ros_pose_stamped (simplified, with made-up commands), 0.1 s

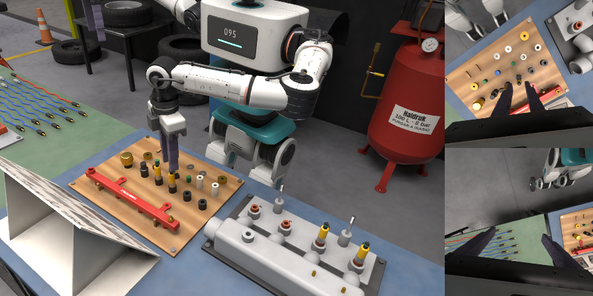R 349 -460 308, 0 0 -100, 26 97 0, 128. L 493 101 110, 0 0 -100, 28 96 0, 34. Base. Camera 897 636 651, -61 -53 -60, -67 74 4
right_pose: {position: {x: 0.3493, y: -0.4600, z: 0.3076}, orientation: {x: 0.131, y: 0.991, z: 0.002, w: 0.001}}
right_gripper: {position: 0.1280}
left_pose: {position: {x: 0.4931, y: 0.1007, z: 0.1098}, orientation: {x: -0.140, y: -0.990, z: 0.000, w: 0.002}}
left_gripper: {position: 0.0336}
base: {forward: 0.0000, left: 0.0000, turn_left: 0.000}

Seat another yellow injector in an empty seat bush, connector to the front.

right_pose: {position: {x: 0.3495, y: -0.4599, z: 0.3076}, orientation: {x: 0.131, y: 0.991, z: 0.002, w: 0.001}}
left_pose: {position: {x: 0.4933, y: 0.1007, z: 0.0888}, orientation: {x: -0.144, y: -0.990, z: 0.000, w: 0.001}}
